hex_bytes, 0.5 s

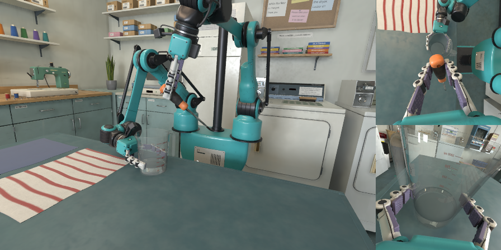R -109 301 672, 85 22 -48, -50 0 -87, 110. L -53 45 613, -26 93 26, 21 -21 95, 32. Camera 344, 1 24 97, 100 -3 0

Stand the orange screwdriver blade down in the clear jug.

800800800800800800162C39AA886782AC7FC41FFA
